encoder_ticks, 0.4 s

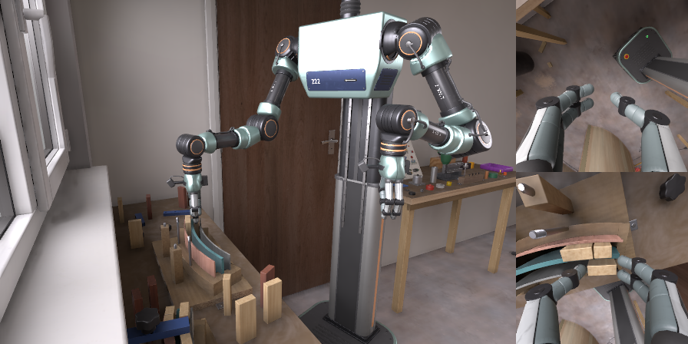R joints 25 -1 65 -1 -91 123, 547 -232 920, -2 -1 -100, -54 -84 2, 44, tips 0 -31 145, 12 30 146, -12 30 147. L joints -19 27 131 27 -108 60, 305 299 1017, 0 -1 -100, -75 -66 1, 23, tips 0 21 145, 12 -19 146, -12 -19 146. Torso joints 911. Base. Camera 1084 635 1320, -67 -70 -25, -72 69 -1
2337,2038,2785,2034,1008,3449,44,0,-31,145,12,30,146,-12,30,147,1835,2353,3537,2355,818,2726,23,0,21,145,12,-19,146,-12,-19,146,911,0,0,2048

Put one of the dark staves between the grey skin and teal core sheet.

2302,2081,2903,2071,926,3356,33,0,-25,145,12,25,146,-12,25,146,1835,2351,3537,2353,817,2725,24,0,22,145,12,-19,146,-12,-19,146,911,0,0,2048
